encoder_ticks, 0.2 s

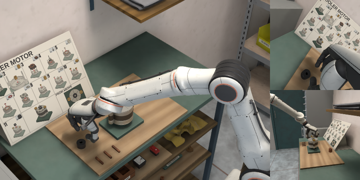R joints -17 19 106 -42 27 43, 689 159 63, 1 -1 -100, 100 -8 1, 21, tips 24 36 155, 24 96 157, 9 62 105, -14 57 94, -30 55 84. Torso joints 411. Camera -165 944 1325, 46 -59 -67, -78 -63 2
1854,2263,3250,1567,2360,2539,21,24,36,155,24,96,157,9,62,105,-14,57,94,-30,55,84,411

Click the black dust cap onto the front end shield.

1846,2284,3252,1527,2336,2602,21,24,37,155,24,96,157,9,62,105,-14,58,94,-30,55,84,411
